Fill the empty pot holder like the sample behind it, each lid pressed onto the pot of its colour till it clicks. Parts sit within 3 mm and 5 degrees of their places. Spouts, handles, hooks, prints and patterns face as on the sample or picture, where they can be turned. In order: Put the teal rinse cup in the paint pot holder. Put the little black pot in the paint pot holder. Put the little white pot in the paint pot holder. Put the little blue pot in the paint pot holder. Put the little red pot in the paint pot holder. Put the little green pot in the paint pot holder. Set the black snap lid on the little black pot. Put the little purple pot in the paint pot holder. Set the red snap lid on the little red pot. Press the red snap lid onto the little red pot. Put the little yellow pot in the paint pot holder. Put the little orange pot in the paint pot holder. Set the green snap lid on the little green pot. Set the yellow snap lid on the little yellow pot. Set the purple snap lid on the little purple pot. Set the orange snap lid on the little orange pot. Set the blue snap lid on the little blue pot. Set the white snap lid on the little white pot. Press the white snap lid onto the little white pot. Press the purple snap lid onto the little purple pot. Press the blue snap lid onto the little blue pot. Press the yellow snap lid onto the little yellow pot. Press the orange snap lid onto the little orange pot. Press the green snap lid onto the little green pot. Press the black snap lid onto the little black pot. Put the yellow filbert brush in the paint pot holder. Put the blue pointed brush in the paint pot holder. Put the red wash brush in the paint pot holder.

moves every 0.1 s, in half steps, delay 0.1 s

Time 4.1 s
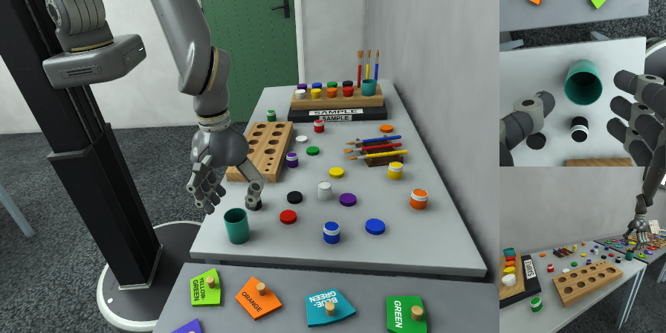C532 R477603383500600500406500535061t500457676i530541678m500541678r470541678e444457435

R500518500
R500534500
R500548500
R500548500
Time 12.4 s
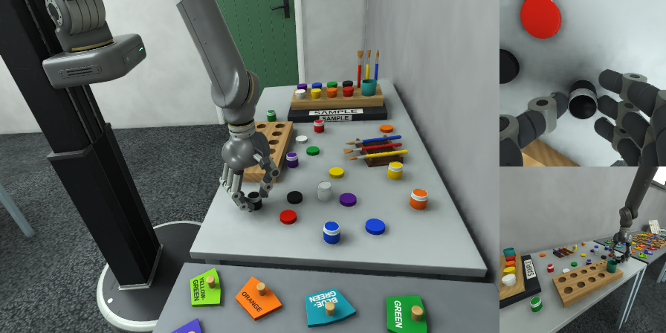C532 R487621409500600500409500458030t500472676i530524678m500526678r470525678e451464438

Rt500507498i500499500m500497499r500499500
R498498501i500498499m500496498r500498499
R499486503t500507498i500497500m500494499r500497500
R503470505i500497499m500493498e489476505
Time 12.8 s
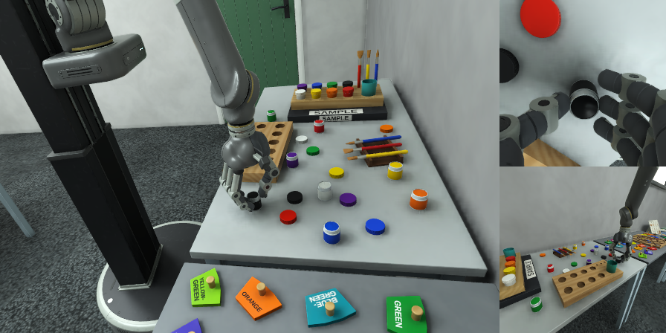C532 R487620409500600500409500458029t500475675i530524677m500527678r470524677e451463438

R508456527i500498500r500498500
R511450552i500498500m500491498
R519452573r500498499
R522460585
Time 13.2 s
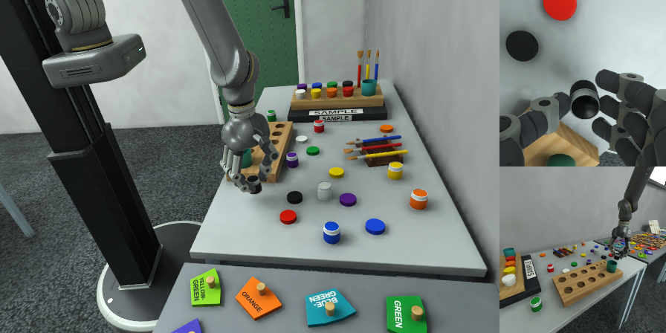C532 R489610419501600499409500458028t500475675i530521677m500527678r470522677e450454446

R523468591r500499500
R523472591
R524476593e507478558
R524480595
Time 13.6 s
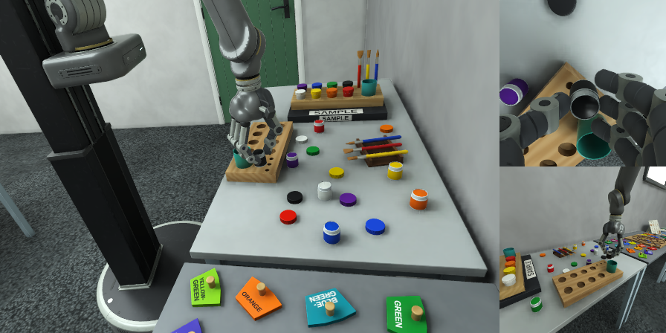C532 R494603440501600499409500458028t500475675i530521677m500527679r470521677e452447461

R524488593
R521498592
R518516582t500505499
R516532563
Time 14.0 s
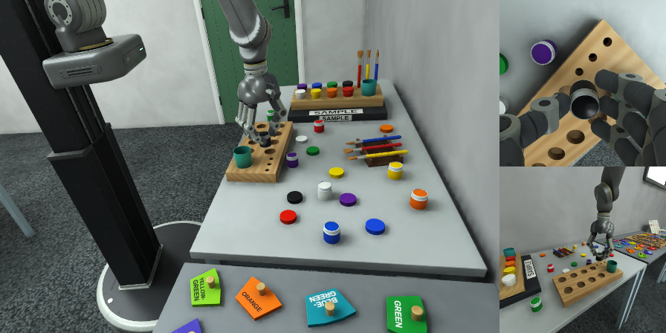C532 R499603460500600499409500458028t500475675i530521677m500527679r470521677e456446475

R510538535
R504534514
R501520502t500505499m500493498
Rt500504499i500501500
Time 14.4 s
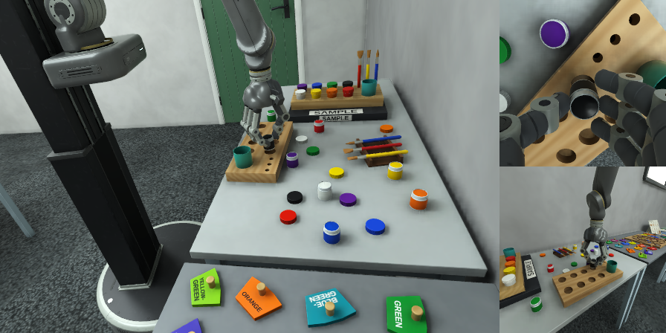C532 R501610465500600499409500458028t500475676i530521677m500527679r470521677e460452477

Rr500501500
Rt500503499
hold
R500504500499500503500
R503510501498500505500t500504499m500492498
R503512501498500505500
